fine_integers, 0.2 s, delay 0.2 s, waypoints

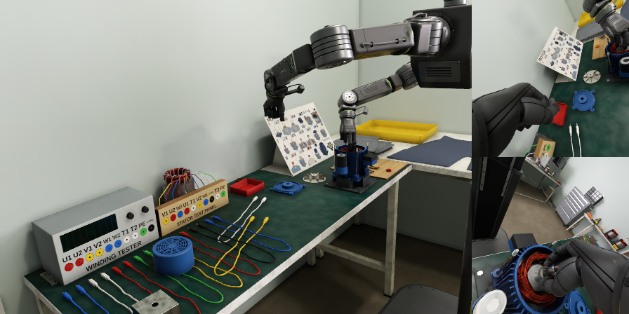R 407 -23 163, 0 1 -100, -53 85 1, 18, tips 12 23 104, 20 55 105, 4 53 105, -9 36 47, -18 35 43. L 508 322 322, 0 1 -100, -75 66 0, 0, tips 29 -54 86, 18 -35 54, 5 -34 53, -9 -32 50, -18 -31 46. Base. Camera -338 1377 627, 68 -67 -29, -72 -69 -8
40656,-2268,16333,-8695,30156,136,1846,1202,2294,10408,2040,5485,10497,448,5315,10464,-873,3608,4691,-1831,3496,4262,50798,32183,32185,-12964,28590,75,0,2881,-5421,8608,1762,-3528,5362,461,-3399,5338,-868,-3184,4969,-1836,-3124,4620,0,0,0

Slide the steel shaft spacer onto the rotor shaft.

40636,-2222,16387,-8689,30174,10,2307,1195,2116,10415,2033,5775,10529,480,5578,10499,-811,3469,4743,-1796,3494,4256,50826,32089,32188,-12962,28587,86,0,2942,-5459,8577,1702,-3624,5511,452,-3324,5303,-874,-3188,4965,-1805,-3129,4607,29,6,-6
